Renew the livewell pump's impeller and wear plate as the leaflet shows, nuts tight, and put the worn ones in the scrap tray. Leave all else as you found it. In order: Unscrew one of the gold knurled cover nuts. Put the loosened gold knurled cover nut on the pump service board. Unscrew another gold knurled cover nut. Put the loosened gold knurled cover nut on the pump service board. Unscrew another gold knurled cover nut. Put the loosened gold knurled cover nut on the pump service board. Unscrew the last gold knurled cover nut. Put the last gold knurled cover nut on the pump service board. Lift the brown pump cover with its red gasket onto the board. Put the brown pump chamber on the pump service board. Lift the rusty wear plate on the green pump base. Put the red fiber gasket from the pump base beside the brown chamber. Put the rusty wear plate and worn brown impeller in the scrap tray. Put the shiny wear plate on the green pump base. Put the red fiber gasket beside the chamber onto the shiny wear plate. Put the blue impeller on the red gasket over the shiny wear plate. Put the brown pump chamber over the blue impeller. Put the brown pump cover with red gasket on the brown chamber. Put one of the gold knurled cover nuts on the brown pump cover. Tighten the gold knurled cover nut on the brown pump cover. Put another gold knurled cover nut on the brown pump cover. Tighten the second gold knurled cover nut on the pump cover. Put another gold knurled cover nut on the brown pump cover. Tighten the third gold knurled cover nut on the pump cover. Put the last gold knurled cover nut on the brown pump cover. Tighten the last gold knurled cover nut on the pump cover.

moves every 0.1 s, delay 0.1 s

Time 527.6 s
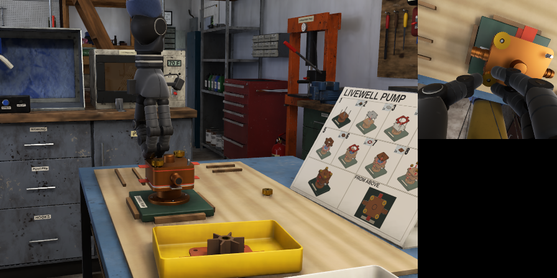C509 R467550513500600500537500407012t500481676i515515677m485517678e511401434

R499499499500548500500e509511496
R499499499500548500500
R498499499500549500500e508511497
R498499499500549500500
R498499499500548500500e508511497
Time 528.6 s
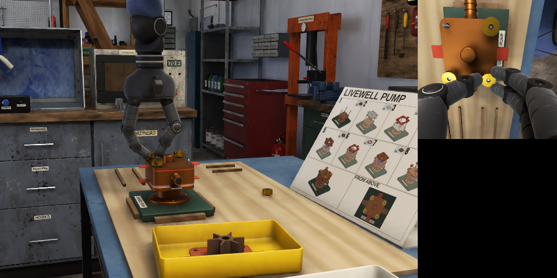C509 R468550512500600500401500488012t500481676i515515677m485516678e519412431

R497499499500548500500e507511498
R497499499500548500500
R497499500500548500500e505510499
R497499500500548500500
R497499500500548500500e506510498
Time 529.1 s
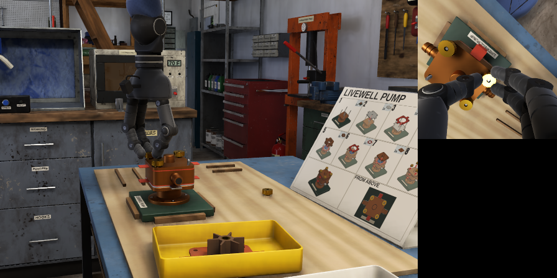C509 R467550512500600500430500571012t500481676i515515677m485517678e522418430

R497499500500549500500
R497499500500548500500e506510498
R498499501500548500500t500505498i500499500
R498499501500549500500t500505498i500501500m500491497e505509498
R499499501500543500500m500490497
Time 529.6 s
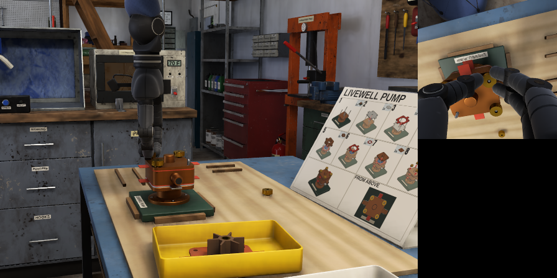C509 R466550512500600500513500599011t500482675i515512676m485520678e524422430

R500499501500524500500t500505498
R499500501500508500500t500503499i500501501m500493498
Rt500504499
Rt500505499i500500501m500493498
Rt500503499m500495498
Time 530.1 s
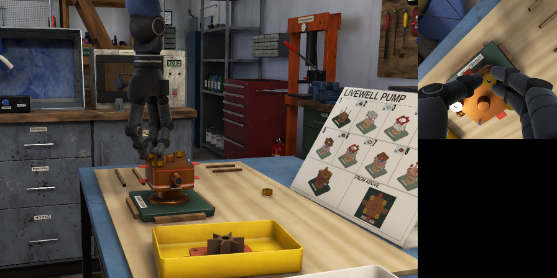C509 R466550512500600500543501590012t500481676i515514677m485518678e525424430

R499500500t500501500i500500499m500499500
R499500500500493500500t500499500i500501500m500501500
R499500500500475500500t500498500i500503500m500502500
R499500500500459500500t500496500i500504500m500504500e498493498
R500499500500453499500t500496500i500505500m500505500
R500498500500452499500i500505500e496491499
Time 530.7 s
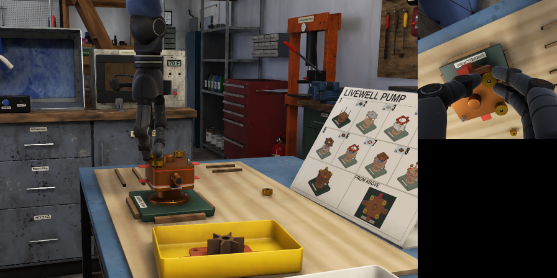C509 R467550512500600500492500600020t500477676i515518677m485522678e524421430

R499499500500452500500t500499500i500504500
R499499500500452500500t500499500i500504501e497492498
R500499501500452500500
R499498501500452500500t500498501i500502501e495491500
R499499501499452500500i500502500
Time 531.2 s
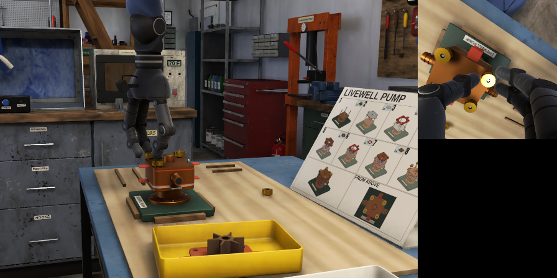C509 R467550512500600500417500555026t500475676i515523678m485524679e521416430

R499499501500452500500t500499500
R499499501500466500500i500501500e497495500
hold
hold
R499499501500500500500
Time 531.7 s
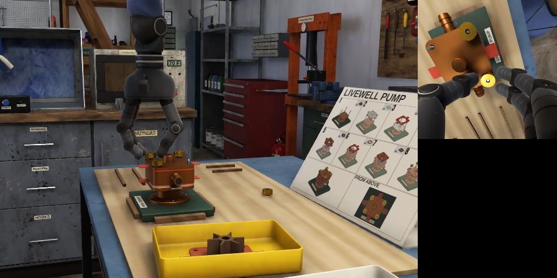C509 R467550512500600500400500510027t500474676i515524678m485524679e519413431

hold
Rt500501500i500499500m500497499
R498499500t500504500i500496500m500494499
Rm500494500
Rt500504500i500496500
Rt500504500i500495500m500496500
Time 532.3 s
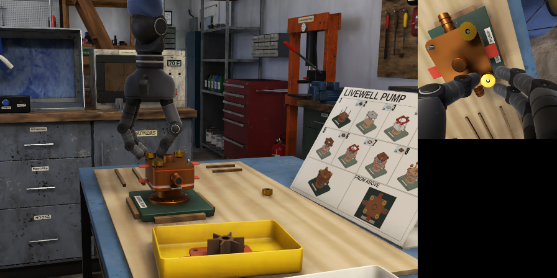C509 R467550512500600500400500509020t500478676i515521678m485519678e519413431

Rt500504500m500496500
Rt500501500i500501500m500499500
R498499500500514500500t500503499i500500499m500497499
R498499500500534500500t500506498i500497499m500495498
R498500500500545500500t500507497i500495499m500494498e506510498
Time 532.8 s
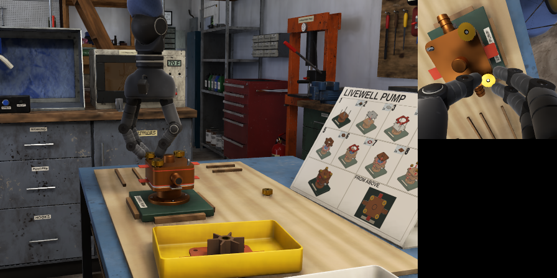C509 R467550512499600500403499525016t500480677i515518677m485517678e521415430

R498500499500548500500t500507497i500496499
R497499499500549499500t500508497i500497499m500494498e505510499
R497499500500549500500m500492497
R498499501500549500500e506510499
R498499501500548500500t500506498
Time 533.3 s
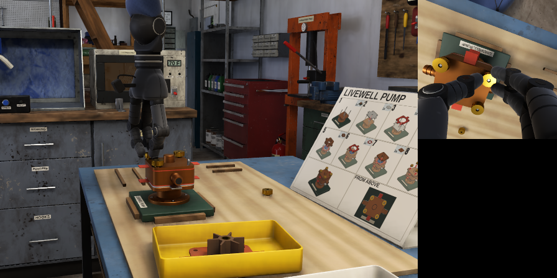C509 R467550512500600500460500592012t500482676i515514676m485517678e523420430

R497500501500548500500e505510499
R498500501500548500500i500501500
R499500501500543500500i500502501m500490497
R500500500500525500500e503505498
Ri500501501
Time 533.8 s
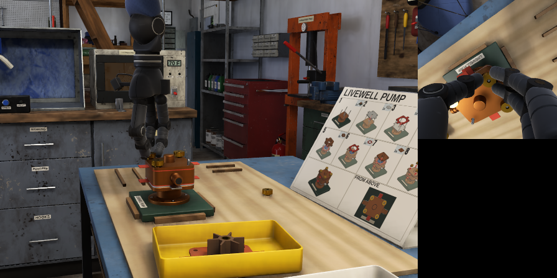C509 R467550512500600500540500591011t500482676i515514676m485517678e525424430

Ri500499500
hold
Rt500504499m500495498
Rt500501500i500499500m500499500
R499500500500494499500t500499500i500501500m500501500
R499500500500476499500t500498500i500503500m500502500
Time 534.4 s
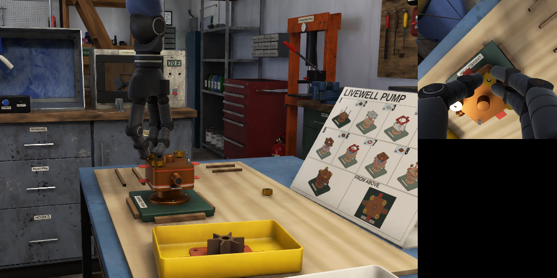C509 R467550512500600500540500592012t500481676i515515677m485518678e525423430

R499500500500459500500t500496500i500504500m500504500e497494499
R500499500500452500500t500495500i500506500m500507500
R500498500500452500500t500494500i500507501m500506500
R500499500499452500500t500497500e497493500
R500499501499452500500m500501500
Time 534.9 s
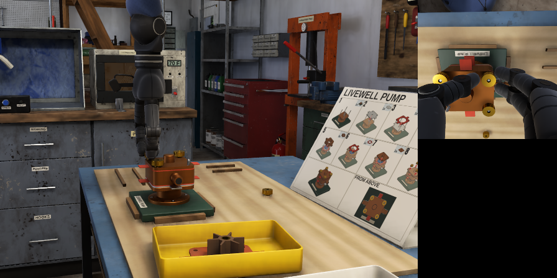C509 R467550512500600500457500590027t500474676i515523677m485525678e523419430

R499499502500452500500e496491500
R499499501500452500500
R499499500500452499500
R499499501500452500500e495492500
R499499501500466500500
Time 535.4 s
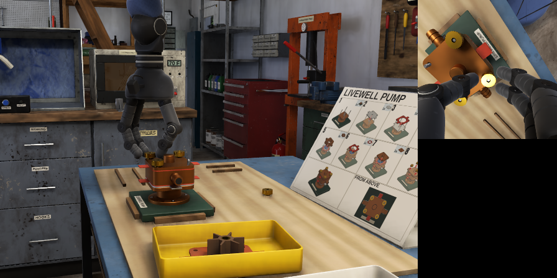C509 R467550512500600500402500522027t500474676i515524678m485525678e520414431

R499498501500486500500
hold
hold
Ri500499501m500498500
Rt500504501i500496501m500494500
hold
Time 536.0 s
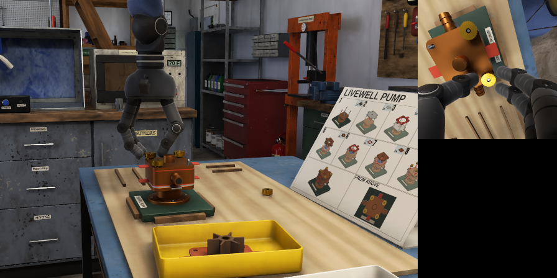C509 R468550513500600500400500509027t500475676i515524678m485524678e519413431

Rt500504501i500494500m500494500
Rt500506500i500494500m500495500
R499499500500503499500t500504499i500497499m500497499
R498499500500520500500t500506497i500496498m500496498
R498500500500538500500t500508496i500495497m500494497e506510498
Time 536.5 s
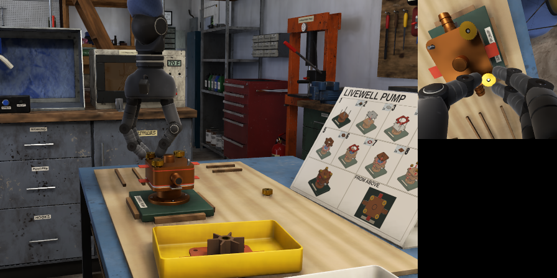C509 R468550512500600500401500515015t500480677i515517678m485518678e520414430

R498500499500547500500i500496498
R497499499500548500500e506510498
R497499500500548500500i500498500m500494499
R498499501500548500500t500507498m500492498e506510498
R499500501500549500500i500501501m500491497
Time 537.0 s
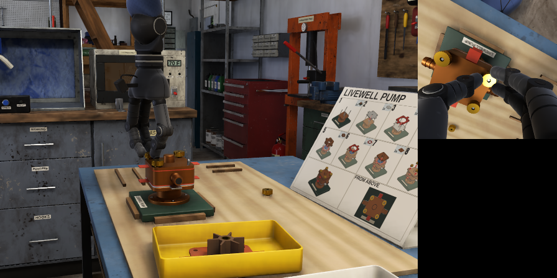C509 R467550512500600500448500585011t500482676i515513676m485519678e523419430

R499500501500549500500e506511498
R498500501500548500500
R498500501500548500500e505511499
R499500501500538499500
R500500500500519499500m500489497
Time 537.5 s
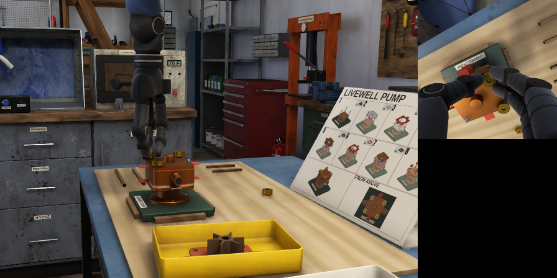C509 R466550512499600500534500594010t500482676i515511676m485518678e525423430

hold
hold
R500501500
Rt500503499i500501500m500496498
Rt500501500i500499500m500501500
Rt500499500i500501500m500502500
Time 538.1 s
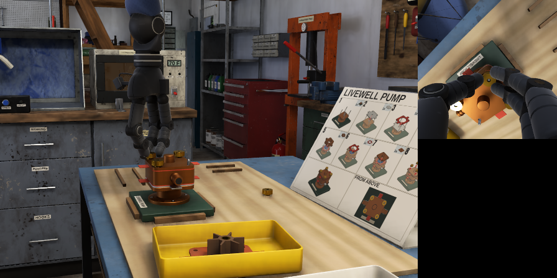C509 R466550512500600500543500590011t500482676i515513676m485518678e525424430

Rt500497500i500502500m500503500
R500500500t500496500i500504500m500504500
R500498500t500492500i500510501m500508500
R499495500t500493500i500513501
R498491500i500511501m500504500
R498488501i500505501
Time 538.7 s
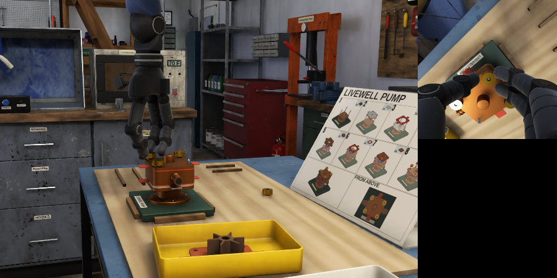C509 R467549512500600500543500590029t500473676i515524677m485526678e525423429

R498485501i500501501
R499488500
R499494500
hold
hold
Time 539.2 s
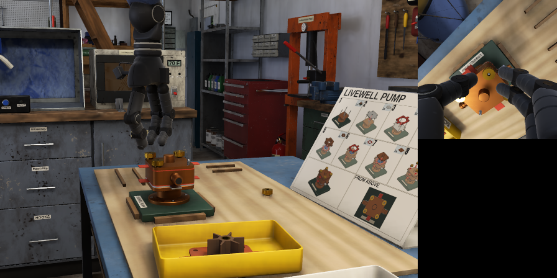C509 R467544512500600500543500590031t500472676i515527678m485526678e524420428

hold
R511495504500484500500e499495493
R524491508500467500500e498490489
R531490510500462500500e499491488
R535492511500463500500e499493491
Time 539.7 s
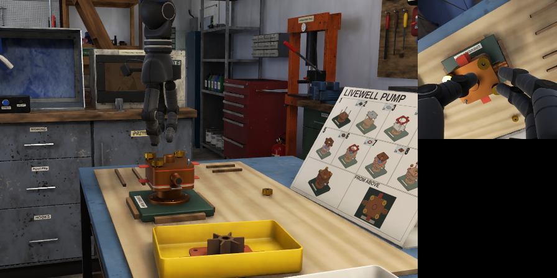C509 R476541515500600500505500600032t500472676i515527678m485526678e523416425

R538493512500464500500e496489493
R538494512500463499500e492484497
R537496512500462499500e493487500
R537498512500462499500e496492501
R537501511500462499500e497496503
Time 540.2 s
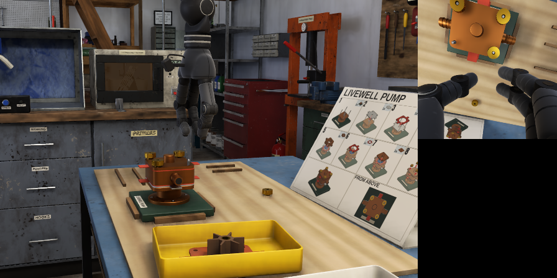C509 R497539522499600500440500580032t500472676i515527678m485526678e520410424

R538503511500461499500e496496505
R537505511500461499500e496498508
R536507511500461499500e497499510
R535510511501460499500e497501513
R535515511501459499500e497503515
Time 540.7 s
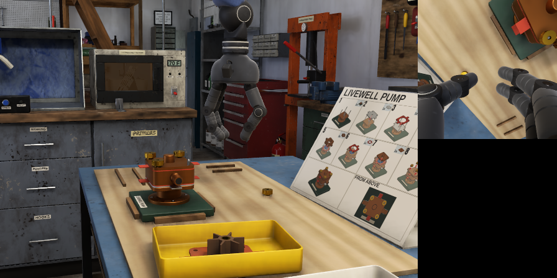C509 R518543528499600500402499517032t500472676i515527678m485526678e517408428

R536520510500458499500e497507520
R533528510500457499500e498511523
R529538509501455499500e500516526
R520540506501454499500e499515524
R510535503501455499500e497511522
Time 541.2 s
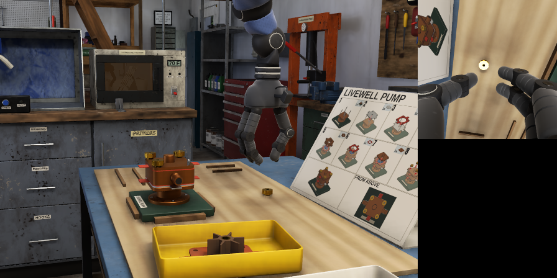C509 R535561534499600499421499439031t500472676i515527678m485526678e515413441

R502525501501467499500e500511514
R498514500501486499500e506514504
R498507499500497499500e507513500
hold
hold
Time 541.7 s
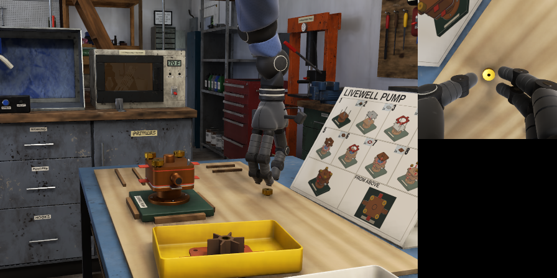C509 R536569534500600500442500418031t500472676i515527678m485526678e516417444

hold
hold
R498500501
R498509501e508516499
R497517501e514527497
R498516500e514527497
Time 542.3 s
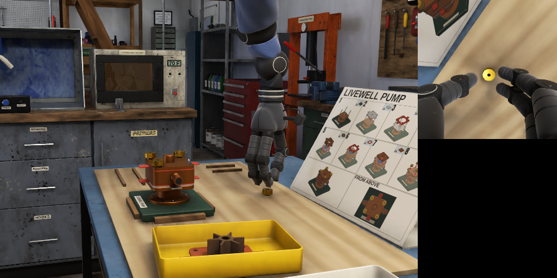C509 R535572534500600500442500418031t500472676i515527678m485526678e519422443

R499508501e510519497
R499504501e507514498
R498502500e506512498
Re504509499
hold
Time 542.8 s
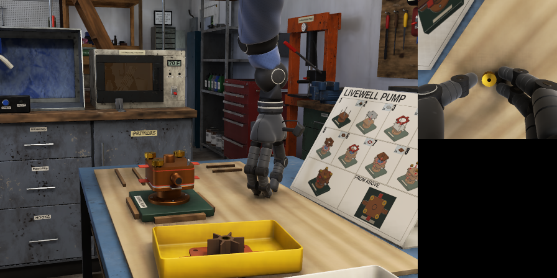C509 R535576534500600500442500418031t500472676i515527678m485526678e523428441

hold
hold
Rt500507500i500495500m500495500e503507499
R499499501t500509500e506512497
Rt500504501i500495500m500495500e506512497
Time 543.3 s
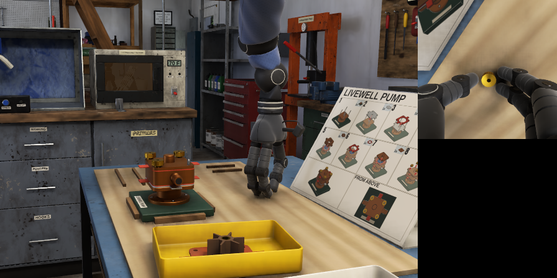C509 R535576534500600500442500418023t500478676i515523678m485523678e524430440

Rt500504500i500495500m500495500e505510497
Ri500495500m500495500e505511497
Ri500499499m500498499e505511497
Rt500504499i500498499m500497499
Rm500497499
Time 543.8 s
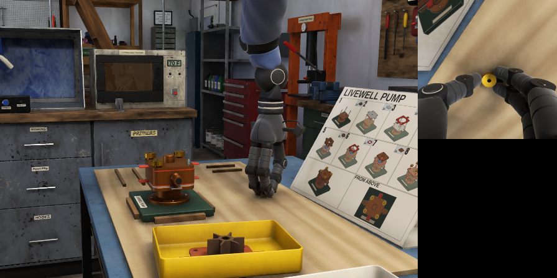C509 R535576534500600500442500418018t500479677i515520678m485521678e526434438

hold
Rt500504499
hold
R499498500
R499496500
R499493500
R498490500
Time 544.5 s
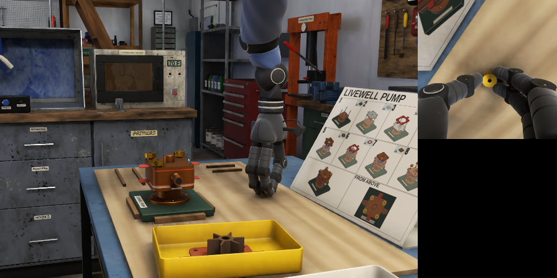C509 R536575534500600500442500418016t500481677i515519678m485520678e526433438

R498488500m500497499
R499488500
R499491501
R499494501
hold
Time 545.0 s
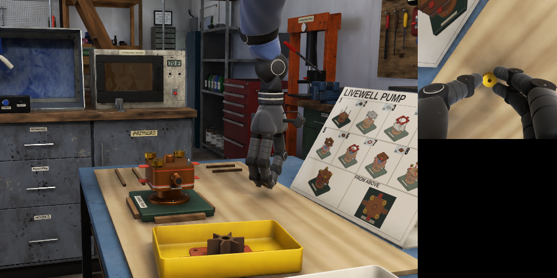C509 R535571534500600500442500418016t500481677i515519678m485520678e525430437

hold
R498498500
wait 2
R499496501
R498492500500496500500
R491484495500480500500
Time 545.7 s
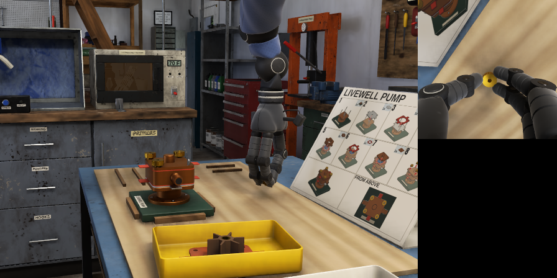C509 R535569534500600500444500417016t500481677i515519678m485520678e525429437

R483476489500463500500
R474472482500455500500
R467472477500452500500e485460485
R464473475499449500500e482458485
R464474474499447501500e481461485
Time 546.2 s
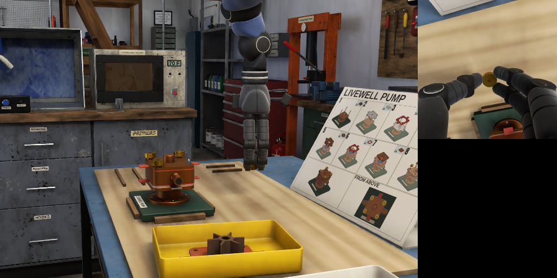C509 R522556523501600500524500403016t500481677i515519678m485520678e517409429

R463476474499446501500e481463484
R462478473499446501500e480465485
R460479473499446501500e479466485
R460480473499447501500e483473483
R460482473499450501500e503495472
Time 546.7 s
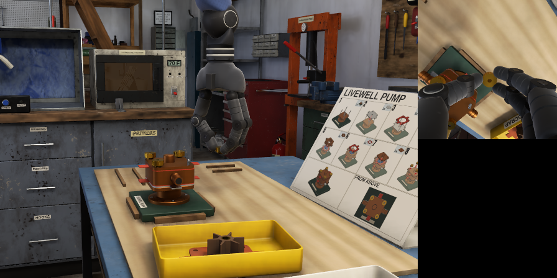C509 R502544508501600500595500470016t500481677i515519678m485520678e506389420

R462486474499452501500e512506470
R471496480499456501500
R480503488499463500500
R488506495499478500500
R495506499
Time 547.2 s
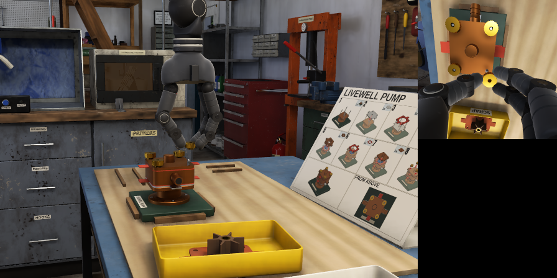C509 R489543498501600500592499540016t500481677i515519678m485520678e507388413

R498506500
R499505500
R499503500
R499501500500500500500
hold
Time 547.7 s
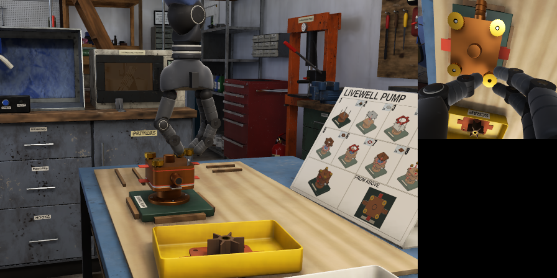C509 R488545498500600500591500540016t500481677i515519678m485520678e509390414

hold
hold
R499501501
R498502502
R498501501
R499500501
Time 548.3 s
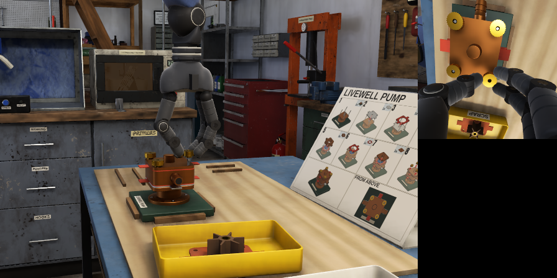C509 R488546498500600500591500541016t500481677i515519678m485520678e509391414

hold
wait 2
R498500500
R498501500
R498502500
R499502500
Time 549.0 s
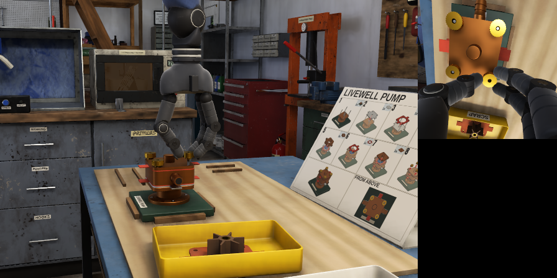C509 R488547498500600500591500540016t500481677i515519678m485520678e510392415

R499502500
R498502500
hold
Rt500502500
R499500501
hold
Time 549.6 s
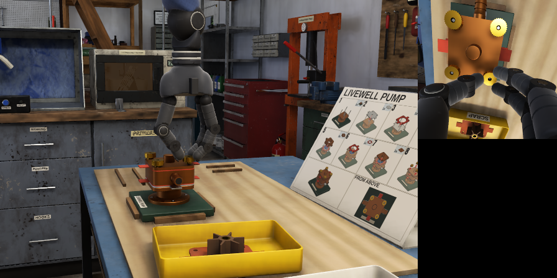C509 R488548498500600500591500540013t500483676i515518677m485518678e510392415

Rt500501500
Rm500499500
Rt500499500i500501500m500501500
Rt500498500i500503500m500503500
Rt500496500i500504500m500504500
R499502500t500495500i500505500m500505500
R499502501t500493500i500503500m500504500
R499502501t500495500
R498501501
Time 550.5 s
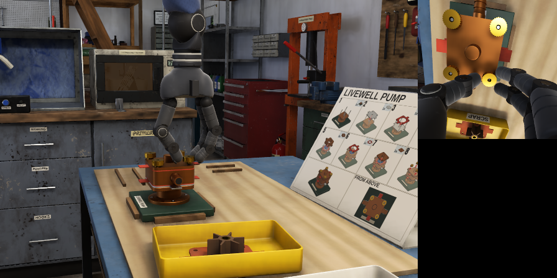C509 R489549498500600500591500540026t500476677i515523677m485524678e511393416

hold
R499499500i500501500
hold
hold
Rt500504500i500497500m500497500
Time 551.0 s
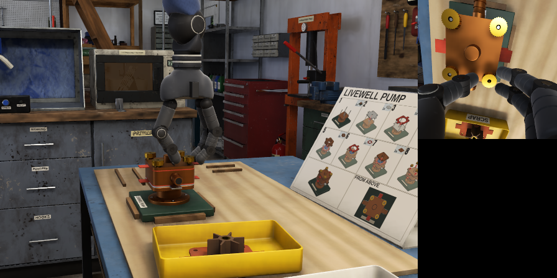C509 R489550498500600500591500540028t500474677i515524677m485524678e511393416

R498499501t500505500i500491500m500491500
Rt500505500i500496500m500496500
Rt500505500i500496500m500496500
Rt500505500i500496500m500501500
R499499500500503500500t500501500i500499500m500498500
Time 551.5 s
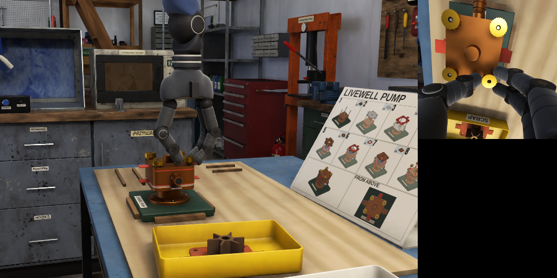C509 R488550498500600500591500540016t500480677i515518678m485520678e511393416

R499499501500519500500t500503498i500497499m500495499e516520491
R499499501500537500500t500502498i500499499m500496499
R499500501500546500500i500499499
R499499502500548500500t500502499i500499499
R499499501500547500500t500504499i500498499m500498499e508511497
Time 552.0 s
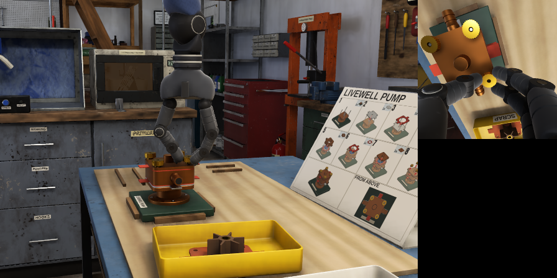C509 R489550499500600500597500477014t500481676i515517677m485517678e517402412

R499499501500547500500
R499499501500547500500t500505499i500497500m500497499
R500499500500547500500t500505498i500497499e507511496
R500499500500547499500t500506498i500496499m500496499
R499500500500547499500i500496499m500496499e506510498
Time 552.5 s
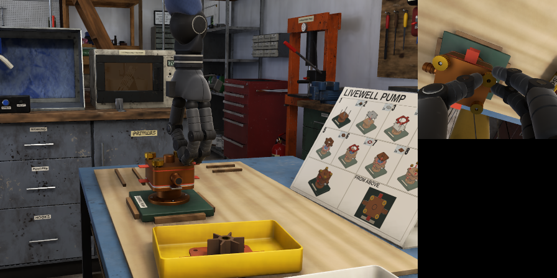C509 R489550499500600500543500410013t500481676i515516677m485517677e521406411

R499500500500547500500
R500499500500547500500e507511496
R500499499500547500500
R499499499500547500500e506510496
R499499499500547500500
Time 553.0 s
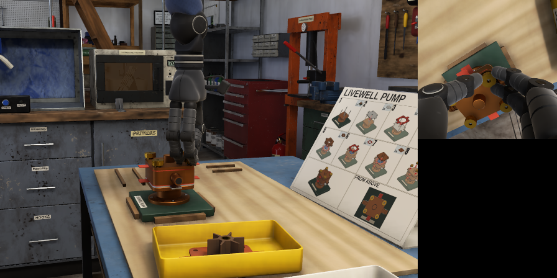C509 R490550499500600500456500410012t500481676i515516677m485516677e524412409

R499499499500547500500e505510497
R499499499500547500500
R498499499500547500500e506510496
R498500498500547500500
R498499499500547500500e505510498
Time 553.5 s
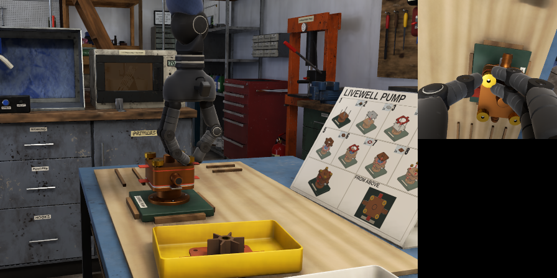C509 R490550499500600501402500478012t500481676i515516677m485516677e527416407

R497499499500547500500
R497500499500547500500e505510498
R497499499500547500500
R497499499500547500500e504509498
R497500499500546500500e500501499
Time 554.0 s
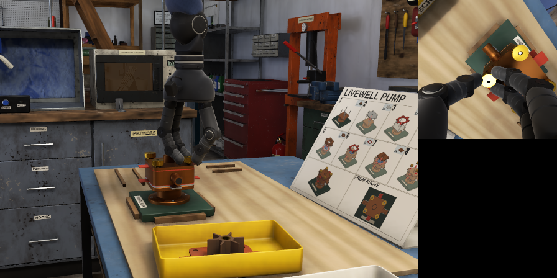C509 R490550498500600500422500562012t500481676i515515677m485516677e529421406

R497499500500545500500e499499500
R497499500500546500500
R497499500500547500500e504509499
R497499500500547501500
R496499501500547500500e504508499
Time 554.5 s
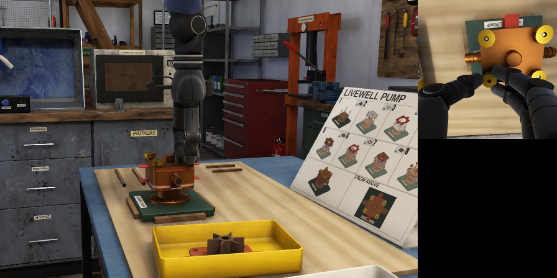C509 R489550498500600500498500600012t500482676i515516677m485517678e530423406

R497499501500547500500e503508500
R497499501500546500500
R497499501500533500500
R498499501500514500500
hold
